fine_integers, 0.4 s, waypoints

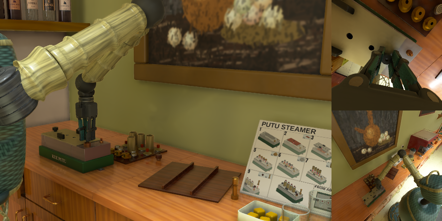R 547 124 131, 0 0 -100, 26 -97 0, 22. Base. Camera -324 -1175 536, 71 68 -19, 69 -72 1
54733,12436,13065,-31133,-4151,45,2155,0,0,0

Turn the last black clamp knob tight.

54719,12549,12997,-31258,2950,47,1762,-12,3,3
